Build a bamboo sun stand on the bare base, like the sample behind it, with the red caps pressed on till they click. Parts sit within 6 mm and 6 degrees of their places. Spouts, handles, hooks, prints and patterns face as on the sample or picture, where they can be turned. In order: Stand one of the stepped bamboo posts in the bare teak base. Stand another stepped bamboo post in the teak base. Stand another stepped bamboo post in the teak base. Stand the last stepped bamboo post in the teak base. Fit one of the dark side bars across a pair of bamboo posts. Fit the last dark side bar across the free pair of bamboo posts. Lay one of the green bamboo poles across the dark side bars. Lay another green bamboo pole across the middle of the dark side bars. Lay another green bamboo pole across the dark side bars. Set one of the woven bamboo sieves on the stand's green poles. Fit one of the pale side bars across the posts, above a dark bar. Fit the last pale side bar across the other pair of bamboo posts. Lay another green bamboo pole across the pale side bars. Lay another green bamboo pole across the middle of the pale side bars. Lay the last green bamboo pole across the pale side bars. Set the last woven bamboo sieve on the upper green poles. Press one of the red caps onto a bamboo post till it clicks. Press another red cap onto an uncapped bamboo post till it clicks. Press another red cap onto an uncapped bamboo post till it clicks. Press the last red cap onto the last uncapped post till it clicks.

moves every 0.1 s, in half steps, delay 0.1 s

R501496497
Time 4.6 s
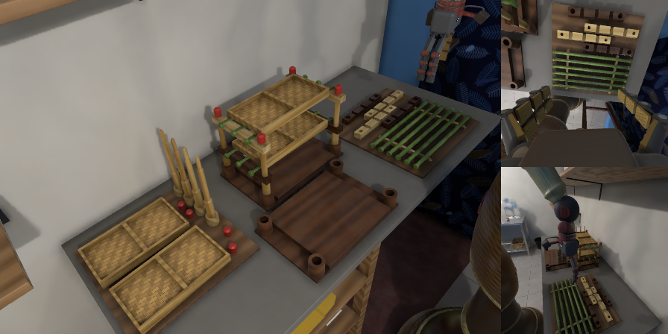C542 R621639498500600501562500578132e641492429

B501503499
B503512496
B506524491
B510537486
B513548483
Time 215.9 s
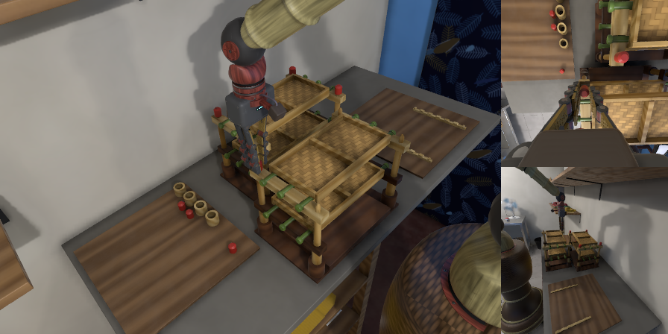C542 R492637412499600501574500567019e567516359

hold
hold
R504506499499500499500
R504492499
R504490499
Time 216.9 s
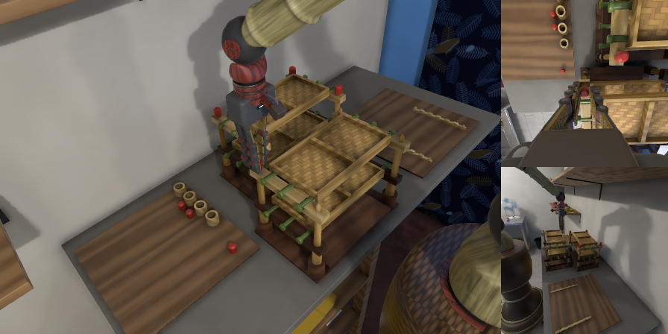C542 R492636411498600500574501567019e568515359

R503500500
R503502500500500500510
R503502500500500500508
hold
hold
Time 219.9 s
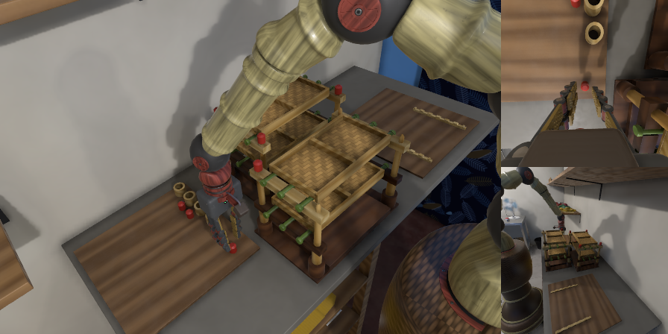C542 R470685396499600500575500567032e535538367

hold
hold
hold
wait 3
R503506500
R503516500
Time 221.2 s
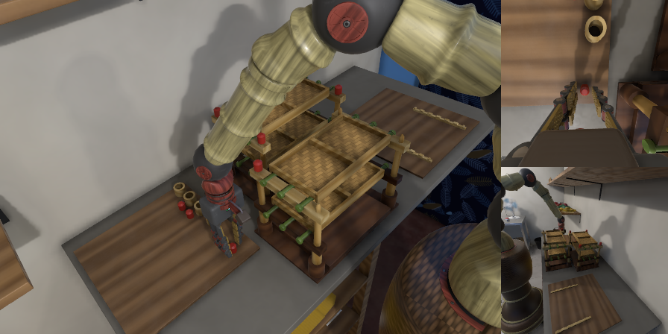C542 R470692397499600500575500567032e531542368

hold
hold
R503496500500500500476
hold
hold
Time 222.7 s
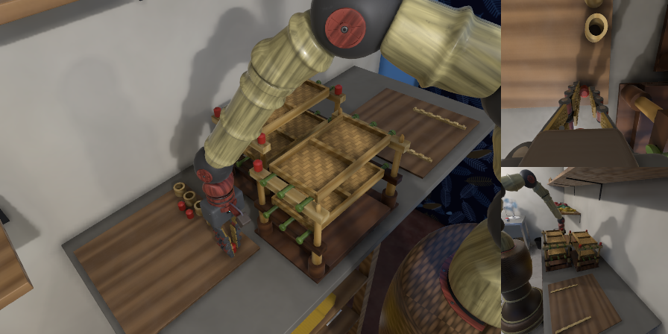C542 R470693397499600501575500567018e531543368

R507430496
R514408492
R526394484
R537392476
R548392469
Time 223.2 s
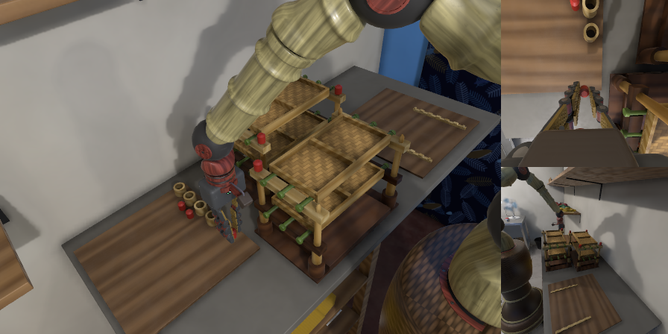C542 R473674394498600501574501567018e541533364

R553396466
R559402464
R563404462
R569408462
R575410463
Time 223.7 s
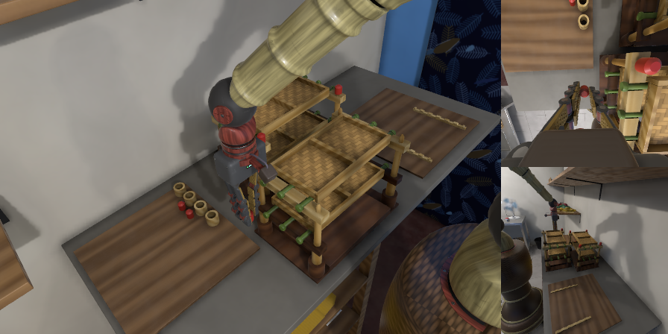C542 R487649386498600501574501567018e562518353

R579414467
R586420471
R591426477
R591436483
R582458491
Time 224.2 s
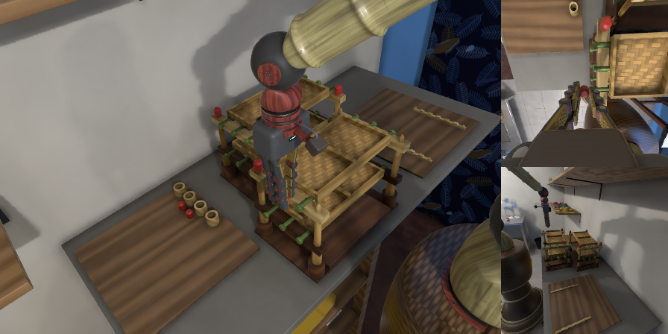C542 R507630378498600501574501567018e589510342

R569482501
R549506509
R529518511
R515516508
hold
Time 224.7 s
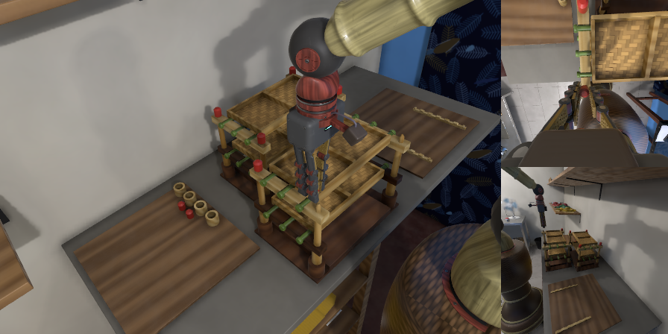C542 R520629379499600500574501567018e601509336

hold
hold
hold
hold
hold
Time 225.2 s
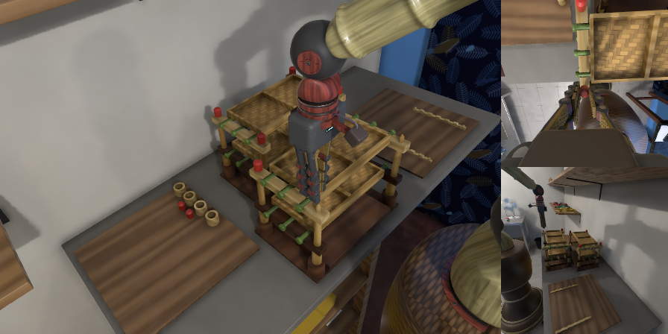C542 R520629379499600500574500567018e601509336

hold
hold
R510508493
R514522489
R514530489
R509528495
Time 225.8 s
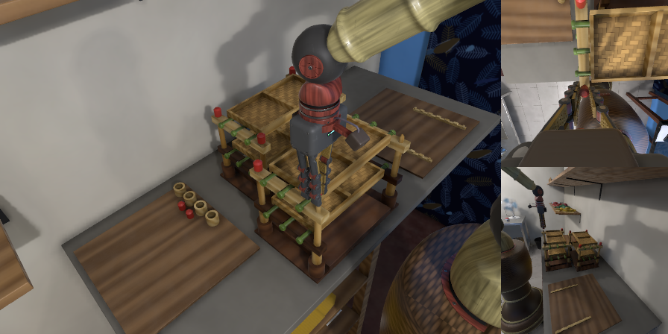C542 R521631378499600500574500567018e601510336

R504526499
R506526500
R507522499
R507522496
hold
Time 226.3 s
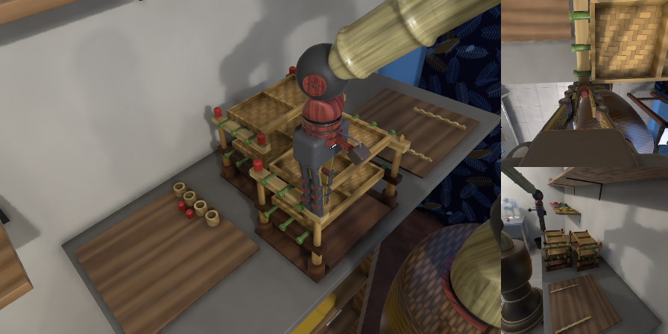C542 R522637378499600501574500567018e599510337

R506522497
hold
hold
hold
R504506499
R504494499
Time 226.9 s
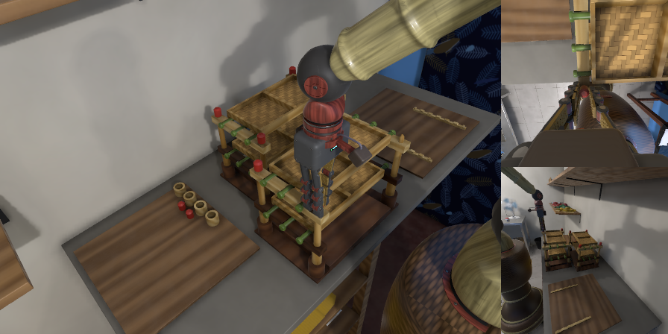C542 R522637378499600501574500567018e599510337

R503492500
hold
R504490499
hold
hold
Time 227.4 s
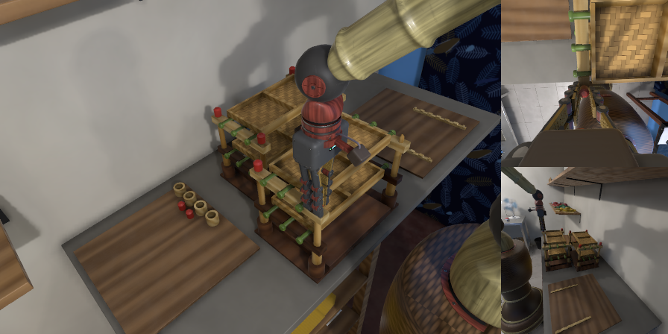C542 R522637378500600501574500567018e599510337

hold
R503496500
R503500500499500501510
R503500500499500501508
hold
hold
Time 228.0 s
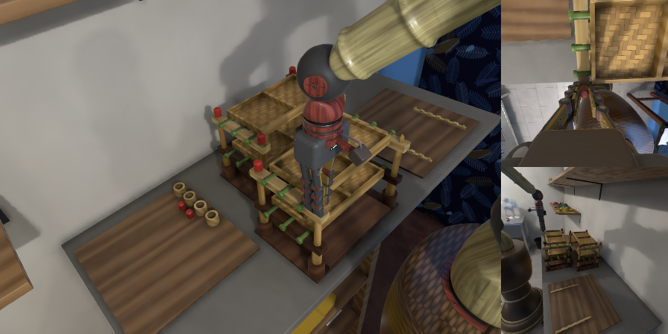C542 R522637378499600501574500567018e599510337

hold
hold
R504494499500500500505
R504478499
R503458500
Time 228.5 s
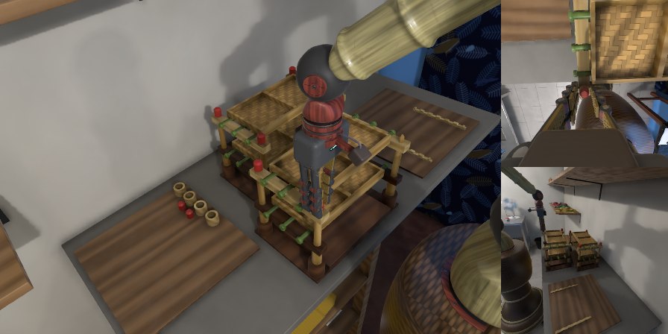C542 R522637378499600500574500567027e599510337

R497440503
R487436507500496500500
R461452517500488500500
R437476529500482500500
R414502540500476500500
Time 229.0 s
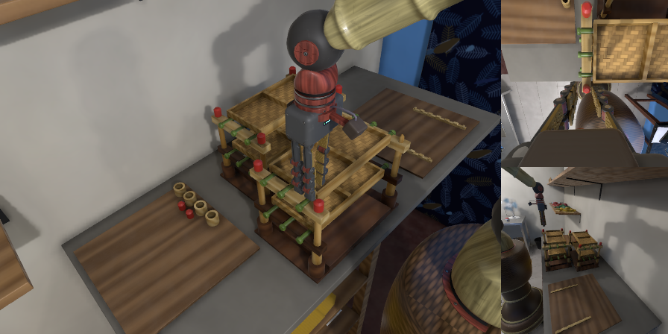C542 R517625380499600501571500570032e601509336

R401518547500472500500
R399532551500470500500
R402538551500470500500
R408544551500470503500
R411548551501470504500
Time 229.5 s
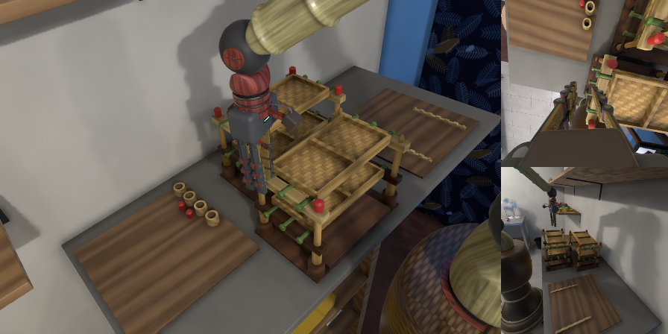C542 R492631392501600500552500585032e576511349

R414554554501472504500
R414558554501472501500
R418564556501470501500
R419566557503470503500
R422568557501472504500
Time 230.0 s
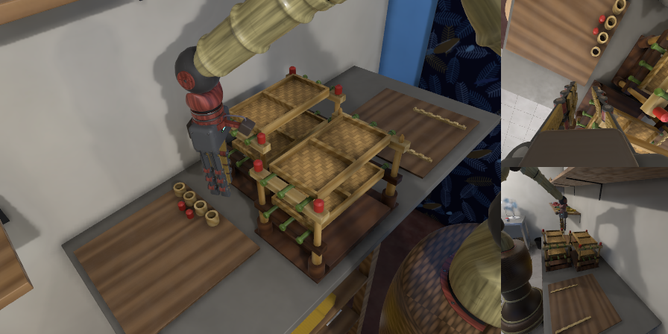C542 R470646405501600500529500596032e551522362

R423568556501472504500
R426570556500472503500
R429572556501472501500
R430576555501472501500
R433578552501472504500
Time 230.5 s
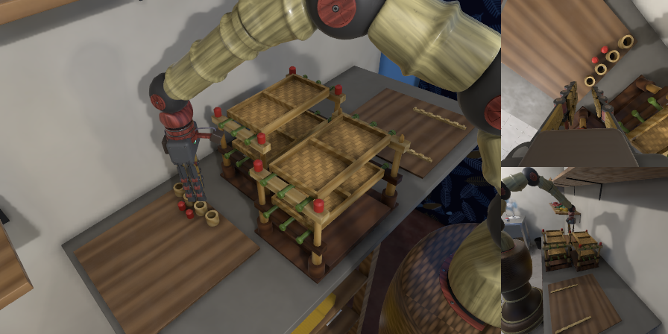C542 R450664420501600500505500600032e531540375

R444582545501476504500
R455580537501480504500
R474566522503488503500
R491546508
R503520500
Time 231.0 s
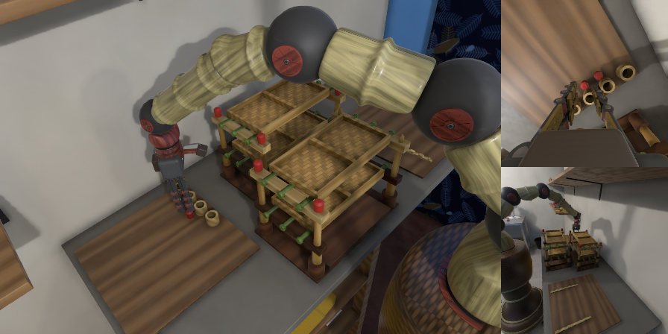C542 R438684429500600500489500599032e517559384

hold
hold
R503498500
hold
hold
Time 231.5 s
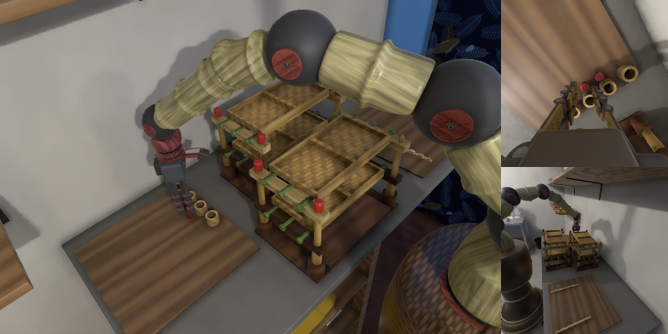C542 R438686429499600500489499599032e516561384

hold
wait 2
R503506500
R503516500500498500500
R503524500
R503524500
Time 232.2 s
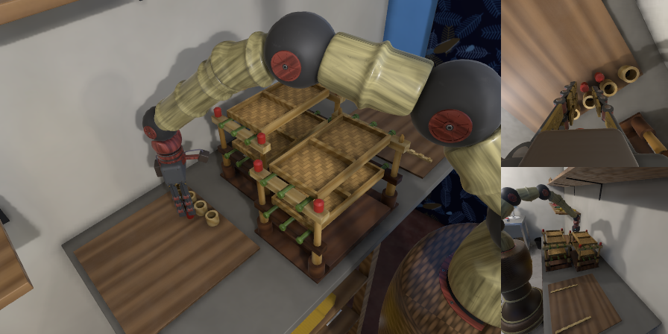C542 R438687428499600500488499599032e516562384

R504522499
R504516499
R503506500
R503500500
hold
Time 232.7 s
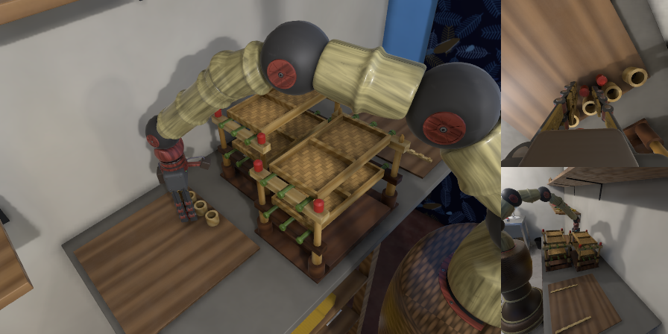C542 R438693429499600500488499599032e515565385

R503496500499500501476
hold
hold
hold
hold
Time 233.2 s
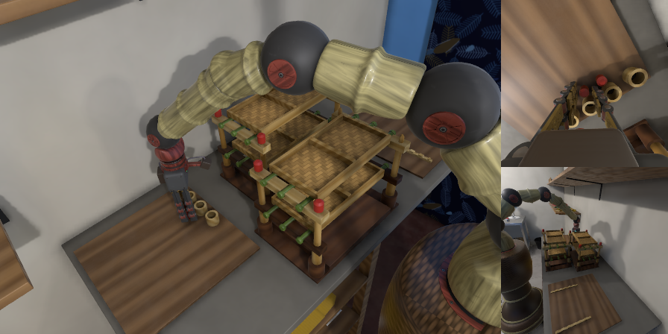C542 R438693429499600500488500599032e515565385

hold
hold
hold
hold
hold
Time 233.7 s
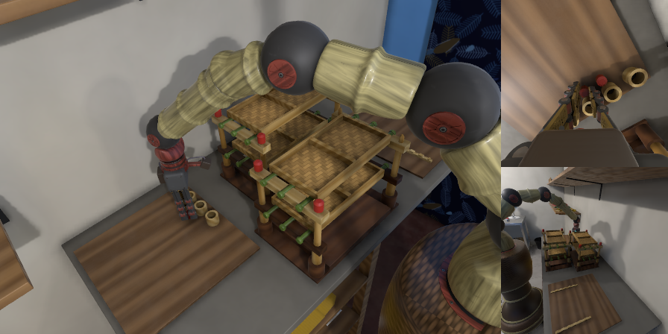C542 R438693429499600500488500599019e515565385

R504486499
R504468499
R507440499500504500500
R516414496500510500500
R530398491500518500500
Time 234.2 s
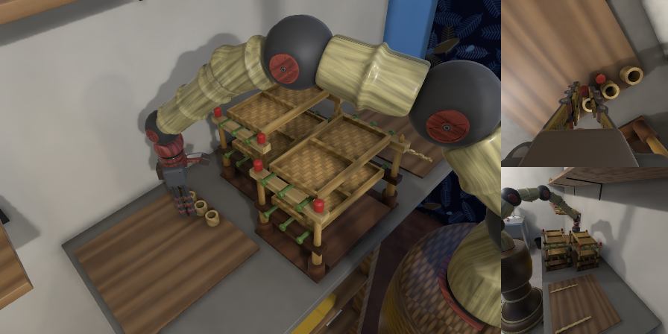C542 R438688429499600500489500599019e516561384

R547392486500528500500
R563396482500534497500
R571400482500538497500
R576404481499540499500
R578406481499540499500
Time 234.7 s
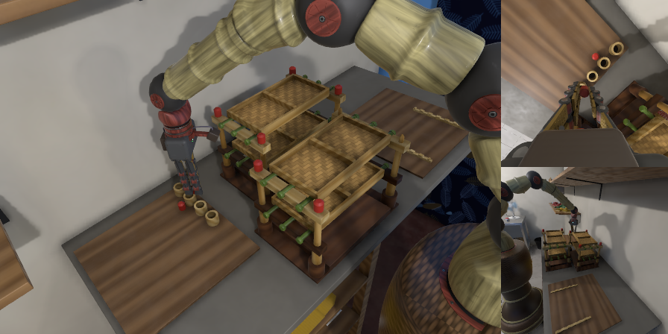C542 R450663425498600501512499599019e530542378

R583408483497540497500
R585410486497540497500
R587412490499540499500
R589416493499540499500
R596422500499540499500
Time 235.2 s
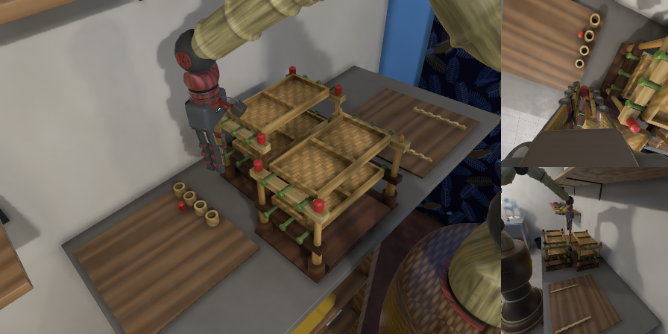C542 R470641421498600501545500589019e549524369

R602432509499542499500
R607444520500540497500
R609460531500538497500
R612472543500538497500
R609482554499538499500
